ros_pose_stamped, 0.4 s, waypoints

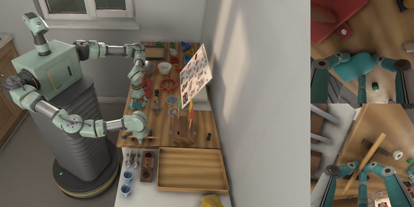R 584 39 29, -17 34 -93, -42 83 38, 7, tips 0 -15 146, 7 6 145, -7 6 145. L 414 258 14, 0 0 -100, 93 38 0, 53, tips 0 31 146, 32 -18 146, -30 -18 146. Base. Camera 1027 -570 959, -37 64 -67, 87 50 0
right_pose: {position: {x: 0.5841, y: 0.0393, z: 0.0293}, orientation: {x: 0.229, y: -0.954, z: -0.187, w: 0.043}}
right_gripper: {position: 0.0068}
right_thumb: {thumb_x: 0.0000, thumb_y: -0.0151, thumb_z: 0.1462}
right_index: {index_x: 0.0074, index_y: 0.0061, index_z: 0.1447}
right_middle: {middle_x: -0.0074, middle_y: 0.0060, middle_z: 0.1447}
left_pose: {position: {x: 0.4136, y: 0.2579, z: 0.0141}, orientation: {x: -0.559, y: -0.829, z: 0.000, w: 0.001}}
left_gripper: {position: 0.0532}
left_thumb: {thumb_x: 0.0000, thumb_y: 0.0314, thumb_z: 0.1461}
left_index: {index_x: 0.0323, index_y: -0.0185, index_z: 0.1460}
left_middle: {middle_x: -0.0302, middle_y: -0.0180, middle_z: 0.1459}
base: {forward: 0.0000, left: 0.0000, turn_left: 0.000}

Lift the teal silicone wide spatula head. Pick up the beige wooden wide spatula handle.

right_pose: {position: {x: 0.5853, y: 0.0385, z: 0.0357}, orientation: {x: 0.236, y: -0.951, z: -0.194, w: 0.041}}
right_gripper: {position: 0.0000}
right_thumb: {thumb_x: 0.0000, thumb_y: -0.0089, thumb_z: 0.1435}
right_index: {index_x: 0.0044, index_y: 0.0027, index_z: 0.1427}
right_middle: {middle_x: -0.0043, middle_y: 0.0025, middle_z: 0.1427}
left_pose: {position: {x: 0.4158, y: 0.2554, z: 0.0195}, orientation: {x: -0.559, y: -0.829, z: -0.004, w: -0.003}}
left_gripper: {position: 0.0387}
left_thumb: {thumb_x: 0.0000, thumb_y: 0.0274, thumb_z: 0.1450}
left_index: {index_x: 0.0234, index_y: -0.0154, index_z: 0.1448}
left_middle: {middle_x: -0.0229, middle_y: -0.0137, middle_z: 0.1440}
